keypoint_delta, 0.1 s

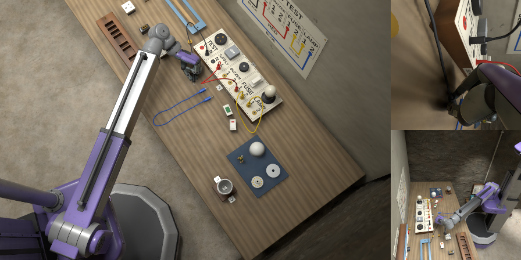R -91 1378 649, 5 76 -65, 100 2 10, 0, tips 14 41 122, 16 63 122, 6 36 83, -8 29 71, -16 30 62. Base. Camera 1391, -5 96 29, 100 6 0

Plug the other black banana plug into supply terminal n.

R500499500t503516493i502488497m501498496r500499496l501501497 B500500500
